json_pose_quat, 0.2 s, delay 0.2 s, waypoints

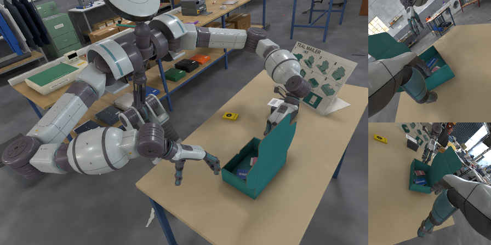R 607 -284 993, 9 -5 -100, 50 87 0, 119, tips 21 -14 152, 30 130 153, 6 130 155. L 701 150 888, 3 -19 -98, 7 98 -19, 59, tips 21 -18 153, 30 -97 154, 6 -98 153. Base. Camera 1049 -662 1673, -61 52 -60, 73 67 -17
{"right": {"position": [0.607, -0.284, 0.993], "rotation": [0.048, 0.257, 0.965, -0.012], "gripper": 0.119, "thumb": [0.021, -0.014, 0.152], "index": [0.030, 0.130, 0.153], "middle": [0.006, 0.130, 0.155]}, "left": {"position": [0.701, 0.150, 0.888], "rotation": [0.016, 0.031, 0.995, -0.097], "gripper": 0.059, "thumb": [0.021, -0.018, 0.153], "index": [0.030, -0.097, 0.154], "middle": [0.006, -0.098, 0.153]}, "base": [0.000, 0.000, 0.000]}

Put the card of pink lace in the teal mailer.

{"right": {"position": [0.610, -0.284, 0.993], "rotation": [0.047, 0.257, 0.965, -0.013], "gripper": 0.118}, "left": {"position": [0.701, 0.152, 0.885], "rotation": [0.010, 0.025, 0.997, -0.077], "gripper": 0.058, "thumb": [0.021, -0.017, 0.153], "middle": [0.005, -0.096, 0.157]}, "base": [0.000, 0.000, -0.001]}
